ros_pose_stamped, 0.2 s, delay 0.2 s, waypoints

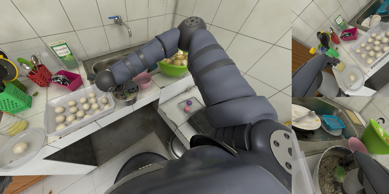R 476 -79 215, -1 -2 -100, 69 -73 0, 34, tips 15 24 124, 21 73 126, 3 74 126, -10 37 59, -21 38 54. L 322 352 423, 0 0 -100, -100 0 0, 96, tips 15 12 123, 21 -106 124, 4 -106 125, -13 -107 122, -28 -104 102. Head -24 52. Camera 119 -31 637, 56 -25 -79, -41 -91 0
right_pose: {position: {x: 0.4764, y: -0.0791, z: 0.2153}, orientation: {x: 0.929, y: 0.370, z: -0.008, w: 0.006}}
right_gripper: {position: 0.0343}
right_thumb: {thumb_x: 0.0147, thumb_y: 0.0239, thumb_z: 0.1245}
right_index: {index_x: 0.0212, index_y: 0.0728, index_z: 0.1258}
right_middle: {middle_x: 0.0031, middle_y: 0.0737, middle_z: 0.1259}
right_ring: {ring_x: -0.0100, ring_y: 0.0373, ring_z: 0.0591}
right_little: {little_x: -0.0212, little_y: 0.0378, little_z: 0.0543}
left_pose: {position: {x: 0.3216, y: 0.3517, z: 0.4232}, orientation: {x: 0.707, y: -0.707, z: 0.000, w: 0.000}}
left_gripper: {position: 0.0960}
left_thumb: {thumb_x: 0.0150, thumb_y: 0.0120, thumb_z: 0.1231}
left_index: {index_x: 0.0211, index_y: -0.1057, index_z: 0.1242}
left_middle: {middle_x: 0.0040, middle_y: -0.1062, middle_z: 0.1253}
left_ring: {ring_x: -0.0126, ring_y: -0.1069, ring_z: 0.1215}
left_little: {little_x: -0.0282, little_y: -0.1044, little_z: 0.1022}
head: {pan: -0.420, tilt: 0.907}

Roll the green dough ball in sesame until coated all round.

right_pose: {position: {x: 0.4684, y: -0.0874, z: 0.2127}, orientation: {x: 0.918, y: 0.365, z: -0.143, w: 0.060}}
right_gripper: {position: 0.0195}
right_thumb: {thumb_x: 0.0147, thumb_y: 0.0253, thumb_z: 0.1243}
right_index: {index_x: 0.0215, index_y: 0.0688, index_z: 0.1255}
right_middle: {middle_x: 0.0036, middle_y: 0.0722, middle_z: 0.1255}
right_ring: {ring_x: -0.0103, ring_y: 0.0373, ring_z: 0.0585}
right_little: {little_x: -0.0205, little_y: 0.0379, little_z: 0.0546}
left_pose: {position: {x: 0.3218, y: 0.3518, z: 0.4232}, orientation: {x: 0.709, y: -0.705, z: 0.000, w: 0.000}}
head: {pan: -0.418, tilt: 0.907}
